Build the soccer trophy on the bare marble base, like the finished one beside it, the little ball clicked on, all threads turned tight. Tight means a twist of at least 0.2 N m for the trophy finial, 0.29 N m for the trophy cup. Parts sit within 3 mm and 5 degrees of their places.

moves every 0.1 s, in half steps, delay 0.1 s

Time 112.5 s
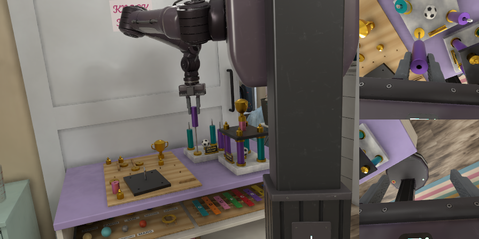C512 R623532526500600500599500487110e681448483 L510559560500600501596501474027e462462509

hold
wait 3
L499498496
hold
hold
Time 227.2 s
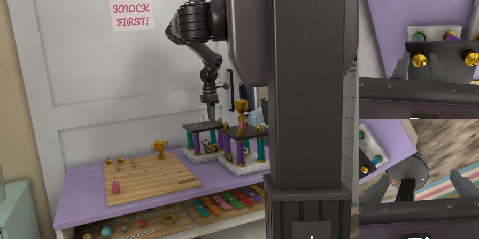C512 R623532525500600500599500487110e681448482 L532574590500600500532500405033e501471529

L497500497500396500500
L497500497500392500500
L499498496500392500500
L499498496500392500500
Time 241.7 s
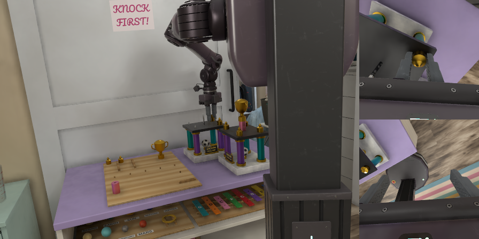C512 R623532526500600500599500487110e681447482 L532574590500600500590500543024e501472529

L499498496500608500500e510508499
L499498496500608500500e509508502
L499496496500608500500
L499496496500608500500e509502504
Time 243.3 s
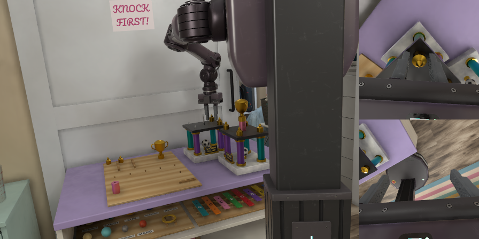C512 R623532526500600500599500487110e681448482 L532574590500600500595500468033e499478528

L499500496500392500500
L499498496500392500500e508512500
L499498496500392500500e511500501
L499496498500392500500e513498503
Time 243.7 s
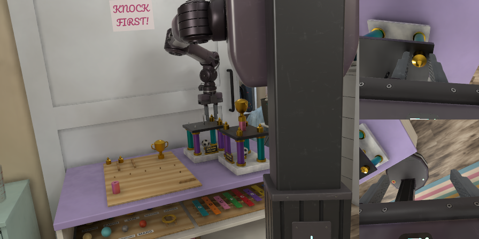C512 R623532526500600500599500487110e681448482 L532574590500600500587500549033e499480528

L501498496500392500500
L501498496500392500500e511502501
L499500496500390500500e511498501
L499498498500392500500e513504503
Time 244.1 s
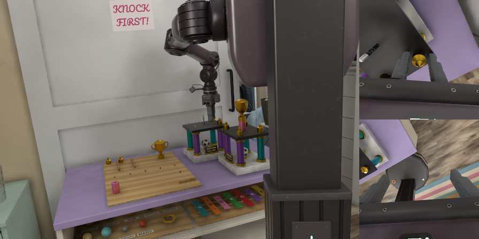C512 R623532526500600500599500487110e681448482 L532574590500600500522500598033e499480528

L498498494500392500500e509502502
L499498496500392500500e511500501
L499498496500392500500
L501498496500392500500e511508501
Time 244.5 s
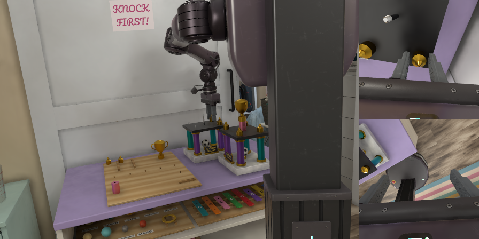C512 R623532526500600500599500487110e681447482 L532574590500600500443500582033e498481528

L497498497500390500480e511500503
L499498496500390500500e514500505
L499498496500400500500e514500505
L499498496500438500500
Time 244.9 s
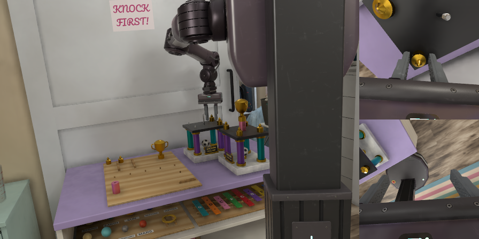C512 R623532526500600500599500487110e681448482 L532574590500600500401500513033e499480528

hold
hold
hold
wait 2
L499498496500546500500
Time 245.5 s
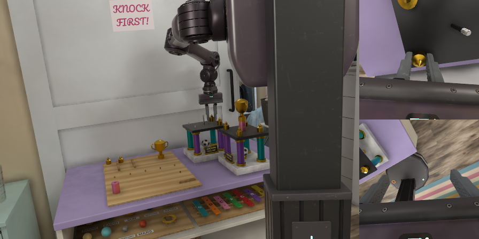C512 R623532526500600500599500487110e681448482 L532574590500600500400500495024e499480528

L499498496500592500500
L499498496500606500500e516482504
L499498496500608500500
L499498496500610500500
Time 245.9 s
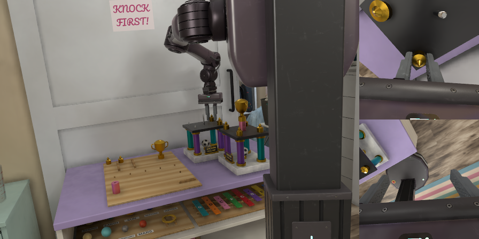C512 R623532526500600500599500487110e681448482 L532574590500600500418500557024e500476529

L499498496500608500500e518478503
L499498496500608500500
L499498496500608500500e513494503
L499498496500608500500e509506502
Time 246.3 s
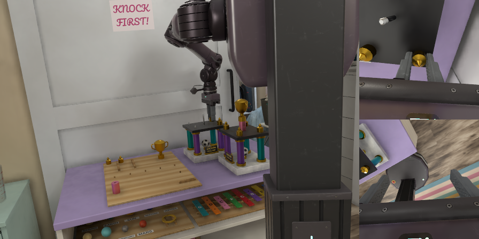C512 R623532526500600500599500487110e681448482 L532574590500600500488500599024e501472529

L499498496500608500500e509506502
L499498496500608500500e509504504
L499498496500608500500e511504501
L499498496500608500500e511504501
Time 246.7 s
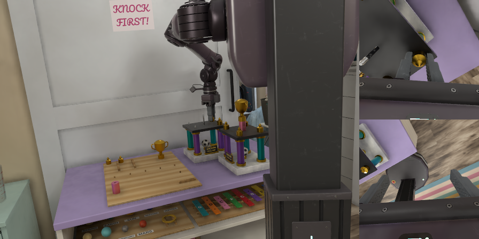C512 R623532526500600500599500487110e681447482 L532574590500600500565500576024e501472529

L499498496500608500500e509504504
L499498496500608500500e509508502
L499498496500608500500e509504504
L499498496500608500500e509506504
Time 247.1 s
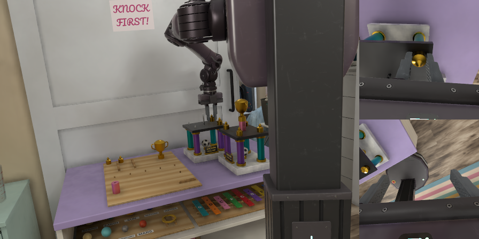C512 R623532526500600500599500487110e681448482 L532574590500600500600500503024e501472529

L499498496500610500500e509506504
L499498496500608500500e513502501
L499496496500608500510e509504504
L499496496500608500509e509506502
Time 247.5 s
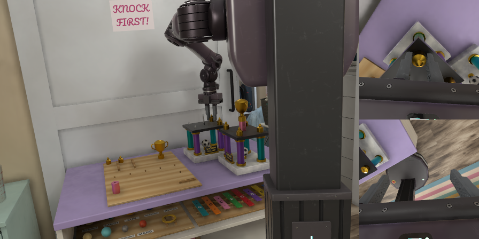C512 R623532526500600500599500487110e681447482 L532574590500600500569500428024e501472529

L499496496500600500500e509508502
L499496496500562500500
L499496496500514500500
L499498496500458500500
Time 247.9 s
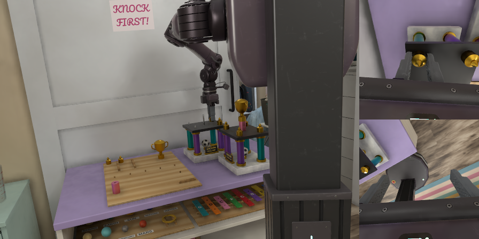C512 R623532526500600500599500487110e681448482 L532574590500600500518500402033e501472529

L499500496500414500500
L497500497500396500500
L499500496500394500500
L499498496500396500500
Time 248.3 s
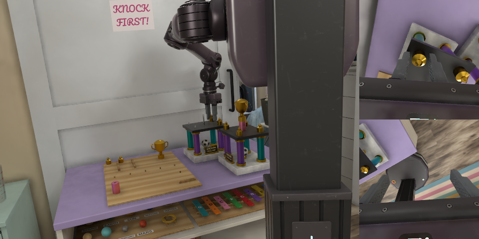C512 R623532526500600500599500487110e681448482 L532574590500600500573500432033e499477528

L499498496500396500500
L497498497500394500500
L499498496500394500500e511508503
L499500496500394500500
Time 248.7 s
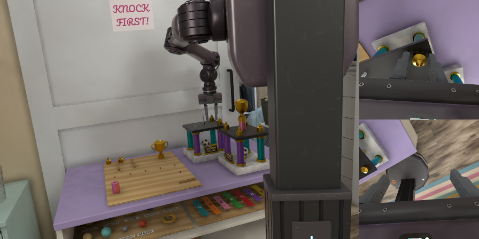C512 R623532525500600500599500487110e681448482 L532574590500600500600500507033e499480528

L501498498500394500480e513504501
L499500496500394500500e514498505
L499496498501402502500
L499496496500438500500
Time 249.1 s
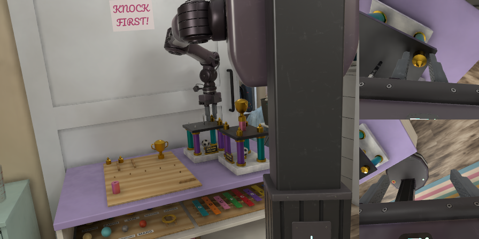C512 R623532526500600500599500487110e681447482 L532574590500600500564500577033e499480528

hold
hold
hold
hold
hold
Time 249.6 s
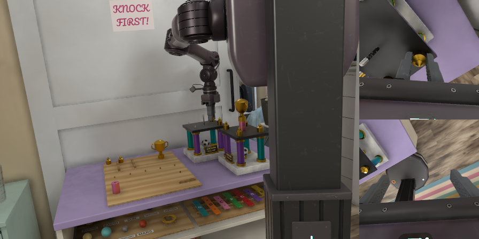C512 R623532526500600500599500487110e681447482 L532574590500600500550500587024e499481528

L499498496500546500500
L499498496500590500500
L499498496500604500500
L499498496502606499500
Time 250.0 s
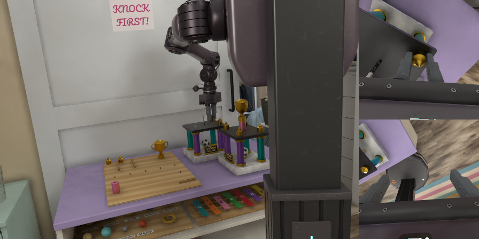C512 R623532526500600500599500487110e681447482 L532574590500600499587500549024e499478528

L499498496502608499500
L499498496500608500500e519476503
L499498496500608500500
L499498496500610500500
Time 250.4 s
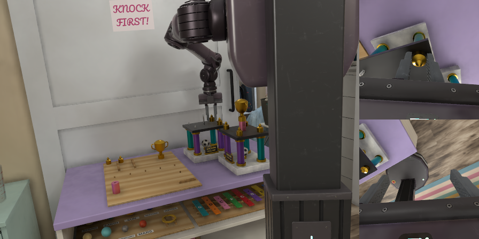C512 R623532525500600500599500487110e681448482 L532574590500600500596500470025e501473529

L499498496500608500500e513496503
L499498496500608500500e509506502
L499498496500608500500e509506502
L499498496500600500500
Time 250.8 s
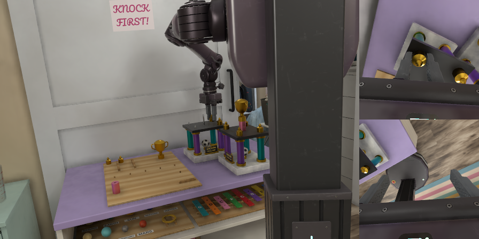C512 R623532526500600500599500487110e681448482 L532574590500600500544500410025e501472529

L499498496500564500500e509504504
hold
hold
hold
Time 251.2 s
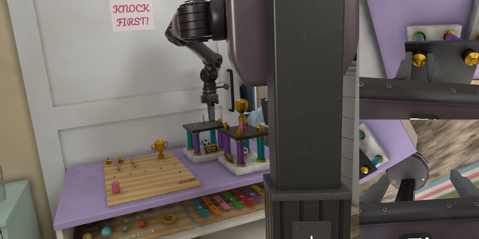C512 R623532526500600500599500487110e681447482 L532574590499600500518500402024e501472529

L499498496499522498500
L499498496499538498500e505508503
L499498496500526500500
hold
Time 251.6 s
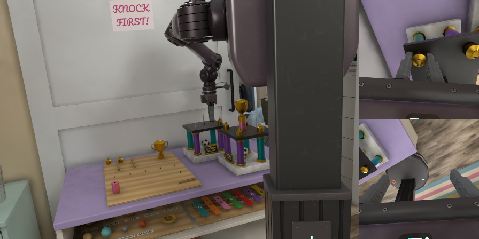C512 R623532526500600500599500487110e681448482 L532574590500600500501500400024e501472529

hold
hold
L499498496500502500510
hold
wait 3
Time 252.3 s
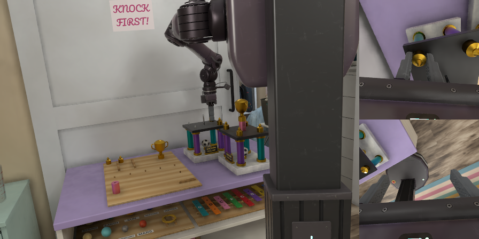C512 R623532526500600500599500487110e681448482 L532574590500600500500500400034e501472529

hold
L497482497502496499500
L495452495501492498500
L473436493501486496500
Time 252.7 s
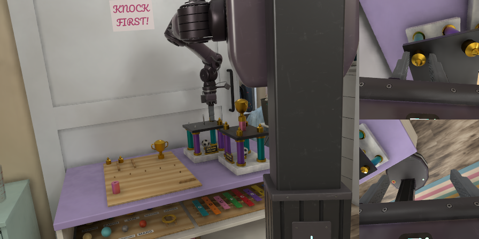C512 R623532526500600500599500487110e681448482 L532571590500600500502500400034e498469528

L438444486500476494500
L412468483500468492500
L403498481500466492500
L404518483502464491500
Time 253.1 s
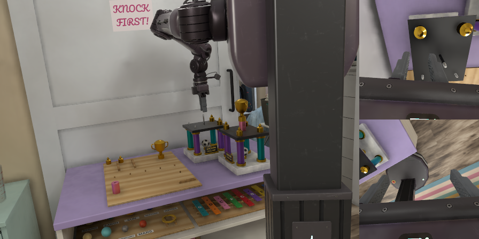C512 R623532525500600500599500487110e681448482 L518561588505600501521500402034e481465522

L411524485502464493500
L417524485502464493500
L419524485504464493500
L421522484506464492500
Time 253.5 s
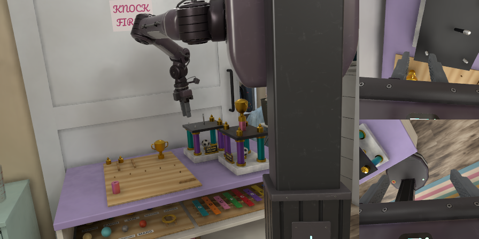C512 R623532526500600500599500487110e681448482 L497567585510599505548500412034e466470514

L423522484504464493500
L424522488505464495500
L426522489507464494500
L426522487507464494500
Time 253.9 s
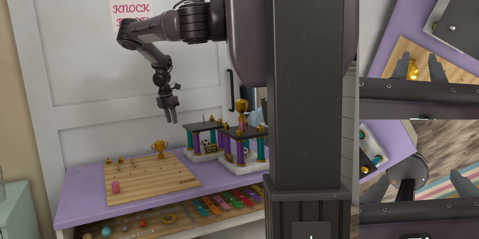C512 R622532525500600500599500487110e681448482 L480573582513598512570500429034e456474505

L426520487507464496500
L426520489507464496500
L424520488507464496500
L422520488510464497500
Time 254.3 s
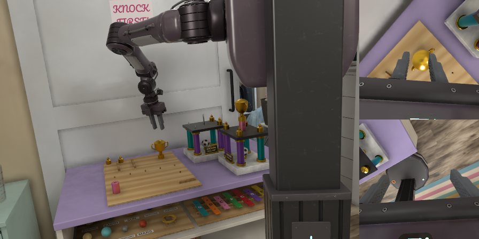C512 R622532526500600500599500487110e681448482 L463578580512597521587500451034e450477496

L422520488510466497500
L422522486510466497500
L420522487510464497500
L418522487508464498500
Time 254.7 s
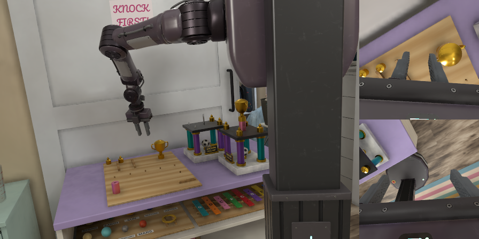C512 R622532526500600500599500487110e681448482 L445583578507595530597500476034e446480490

L413522487508464500500
L409524486509464502500e501512498
L402526483509464502500e505514505
L400526482509466502500
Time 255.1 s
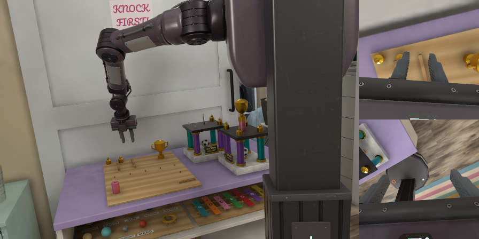C512 R623532526500600500599500487110e681448482 L424589575498593537600500505034e446483489

L402526481509470502500
L423528486506478500500
L454532490504486501500
L482526497502494501500
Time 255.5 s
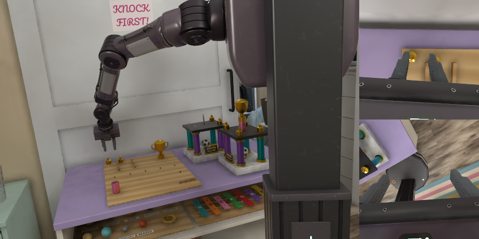C512 R622532526500600500599500487110e681448482 L405596572490591540597499525034e449490492

L497510497501498502500
hold
hold
L501496498
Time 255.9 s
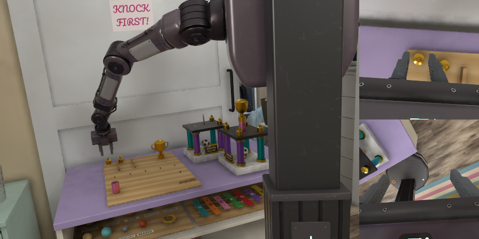C512 R623532526500600500599500487110e681448482 L403599572489591541596500526034e450492492

hold
hold
hold
hold
L505494496
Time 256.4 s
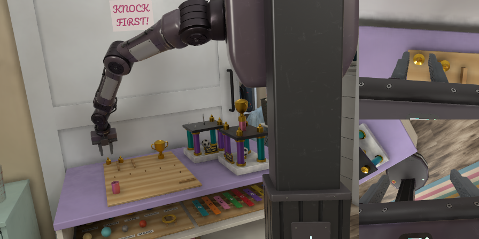C512 R622532526500600500599500487110e681448482 L403599572489591541596500526034e450492492

hold
hold
hold
L503514497
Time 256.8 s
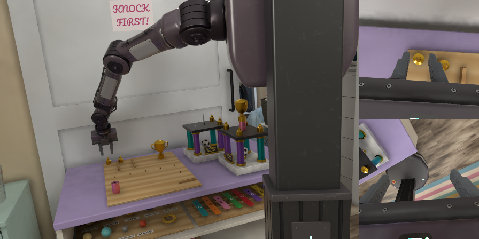C512 R623532526500600500599500487110e681448482 L404599572489591541596500526034e450491492

L503530497
L503536497
L503536497
L503528497
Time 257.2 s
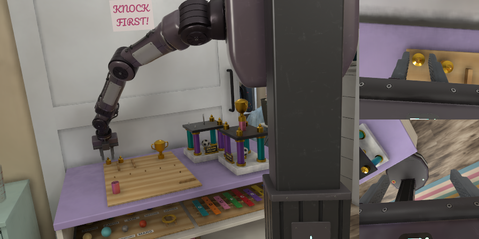C512 R623532526500600500599500487110e681448482 L404607572489591541596500526034e455499495

L503516495
L503504495
hold
hold
